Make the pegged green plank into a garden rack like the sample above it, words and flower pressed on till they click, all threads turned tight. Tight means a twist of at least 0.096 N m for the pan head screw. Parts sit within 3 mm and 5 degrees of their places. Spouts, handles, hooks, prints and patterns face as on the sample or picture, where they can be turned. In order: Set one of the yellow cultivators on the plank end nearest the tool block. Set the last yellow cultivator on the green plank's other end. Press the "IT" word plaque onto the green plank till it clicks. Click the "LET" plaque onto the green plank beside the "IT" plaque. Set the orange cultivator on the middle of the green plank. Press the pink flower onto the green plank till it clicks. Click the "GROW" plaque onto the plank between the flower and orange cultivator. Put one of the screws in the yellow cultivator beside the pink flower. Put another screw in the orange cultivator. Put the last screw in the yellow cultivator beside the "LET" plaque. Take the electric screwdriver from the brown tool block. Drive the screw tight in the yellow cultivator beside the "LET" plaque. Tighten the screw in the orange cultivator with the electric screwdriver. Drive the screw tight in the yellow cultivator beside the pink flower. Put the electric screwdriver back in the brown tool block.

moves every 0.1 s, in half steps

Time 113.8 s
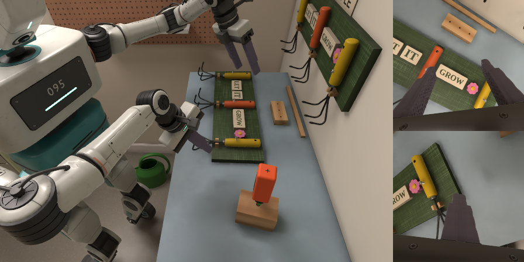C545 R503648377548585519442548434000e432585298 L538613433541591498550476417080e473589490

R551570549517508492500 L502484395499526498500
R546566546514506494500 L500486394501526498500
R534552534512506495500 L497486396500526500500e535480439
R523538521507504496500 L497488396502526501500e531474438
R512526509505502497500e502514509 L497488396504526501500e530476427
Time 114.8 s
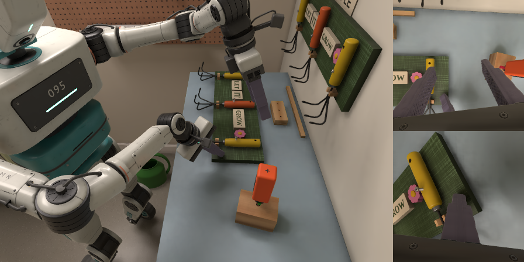C545 R513665387553580526441557443000e435600308 L537606374535593488504486401080e490579448

L501496397509526498500
L499500398509524498500
L501500399509524496500
L501502397510524494500
L502506401508524494500
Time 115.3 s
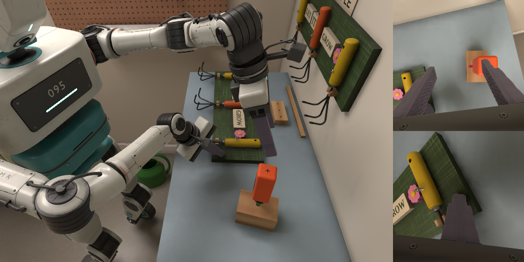C545 R513665387553580526441558443000e435600308 L537606346534594489480496402080e487573419

L502508409506522493500
L502510430504518495500e470486436
L504508454501512496500
L504506478
L502504492499502498500
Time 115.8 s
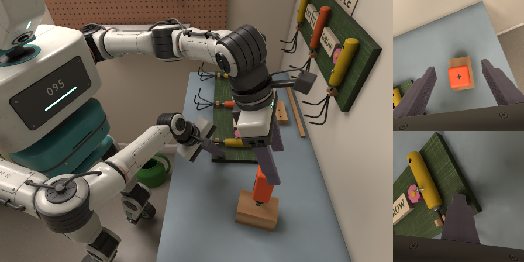C545 R513665387553580526441558443000e435600308 L537608332535593488469500405080e479570402

hold
L502502501500500500500
L502502501
hold
hold
hold
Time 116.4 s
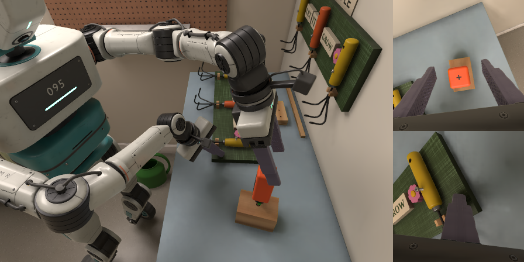C545 R513665387553580526441558443000e435600308 L537608332536593488468500405080e480570402

L503518503499498502500
L503542503499496502500
L504568501500496500500
L502588501500498500500
L501598502
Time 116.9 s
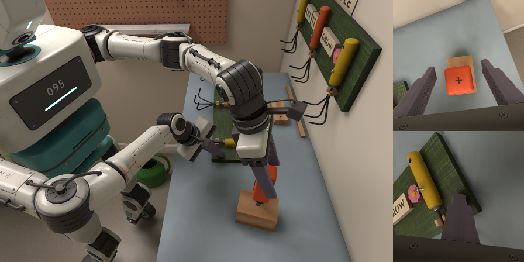C545 R513665387553580526441558443000e435600308 L538625332535593489471499404080e483579406

L500594500
L502574501
L500550500500500500460e504520507
L500526500500500500460
L502508499500500500460
